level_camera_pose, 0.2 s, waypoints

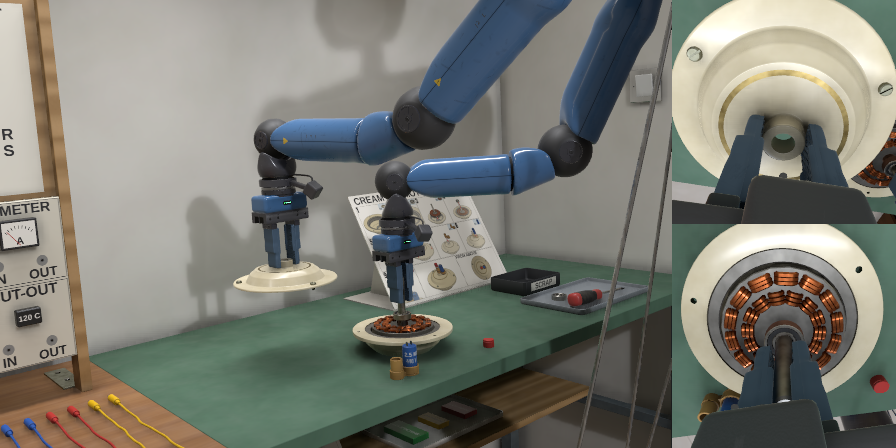R 106 332 1356, 1 100 0, 78 0 63, 15. L -113 239 1313, 0 100 0, 78 0 63, 32. Base. Camera 438, -1 14 99, 100 6 0
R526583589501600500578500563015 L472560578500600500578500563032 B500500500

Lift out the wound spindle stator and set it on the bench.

R527573590500600500578500563001 L472559578500600500578500563000
